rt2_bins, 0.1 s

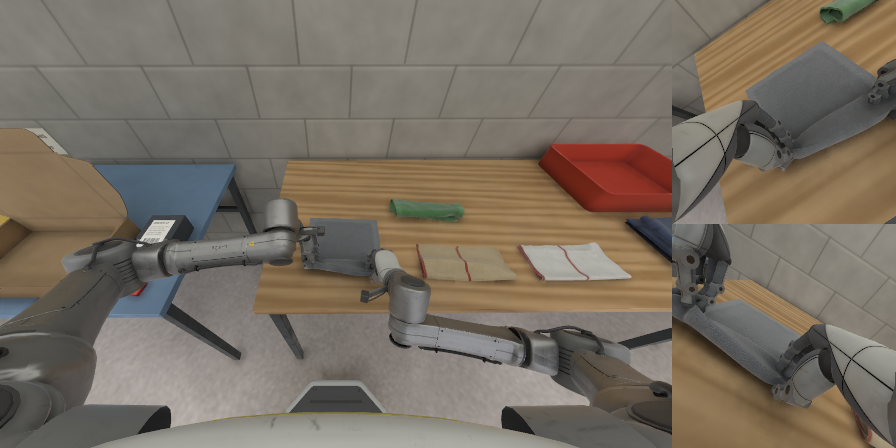R 483 -110 23, 25 14 -96, 97 0 25, 20, tips 16 33 134, 25 69 135, 7 68 135, -11 68 132. L 506 75 49, -34 -12 -93, -94 9 34, 0, tips 19 -50 133, 27 -64 136, 7 -65 134, -11 -55 129. Base. Head 0 49. Camera 132 0 644, 66 0 -75, 0 -100 0

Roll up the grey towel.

0 128 128 128 130 125 126 223 128 129 128 129 127 128 128 126 128 129 126 128 128 128 128 128 128 128 255 128 128 128 128 128 128 128 128 128 128 128 128 128 128 128 128 128
